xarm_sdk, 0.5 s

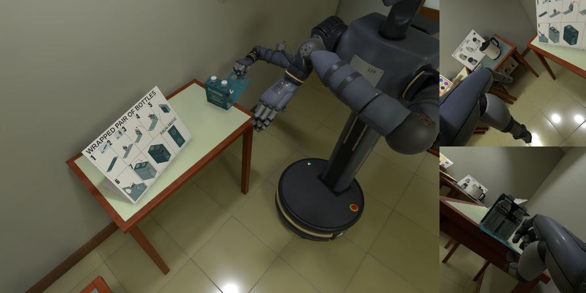R 227 -620 41, 68 25 -68, 63 27 73, 7, tips 17 31 107, 18 63 108, 6 44 74, -10 40 66, -21 39 59. L 509 -24 382, 0 0 -100, -100 0 0, 96, tips 15 12 123, 21 -106 124, 4 -106 125, -13 -107 122, -28 -104 102. Base. Camera 928 425 981, -29 -56 -78, -86 51 -5
right.set_servo_cartesian([226.7, -619.6, 41.3, 133.2, 1.3, 111.6])
right.set_gripper_position(63)
right.move_thumb(17.4, 31.2, 106.9)
right.move_index(17.6, 63.1, 108.1)
right.move_middle(6.3, 43.5, 74.4)
right.move_ring(-9.8, 40.4, 65.9)
right.move_little(-21.2, 38.6, 59.2)
left.set_servo_cartesian([508.7, -24.0, 381.9, 180.0, 0.0, -90.0])
left.set_gripper_position(850)
left.move_thumb(15.1, 12.0, 123.1)
left.move_index(21.1, -105.7, 124.2)
left.move_middle(4.0, -106.2, 125.3)
left.move_ring(-12.5, -106.9, 121.6)
left.move_little(-28.1, -104.5, 102.2)
base.move(0.0, 0.0, 0.0)

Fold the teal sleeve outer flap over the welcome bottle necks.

right.set_servo_cartesian([250.7, -610.2, 103.9, 127.6, 3.4, 108.6])
right.set_gripper_position(60)
right.move_thumb(17.5, 31.3, 106.3)
right.move_index(17.2, 63.2, 108.0)
right.move_middle(6.3, 43.5, 74.5)
right.move_ring(-9.8, 40.4, 66.1)
right.move_little(-21.0, 38.9, 58.4)
left.set_servo_cartesian([508.9, -24.1, 381.9, 180.0, 0.0, -90.0])
